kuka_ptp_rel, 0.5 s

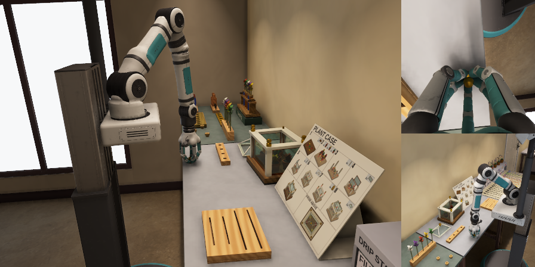R joints -46 43 131 4 7 -68, 302 259 839, -1 0 -100, -34 94 1, 15, tips 0 -14 146, 15 -5 146, 9 13 146, -9 13 147, -14 -5 146. Torso joints 790. Base. Camera 159 -1136 1430, 14 94 -31, 99 -16 -5

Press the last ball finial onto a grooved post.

PTP_REL {A1 3.63, A2 -9.37, A3 0.93, A4 -2.44, A5 8.45, A6 -1.15}
GRIP(16.4)
SET_thumb({thumb_x 0.0, thumb_y 2.0, thumb_z -1.6})
SET_index({index_x -1.7, index_y 0.3, index_z -2.6})
SET_middle({middle_x -1.4, middle_y -1.7, middle_z -2.6})
SET_ring({ring_x 1.5, ring_y -1.7, ring_z -2.6})
SET_little({little_x 1.8, little_y 0.6, little_z -1.9})
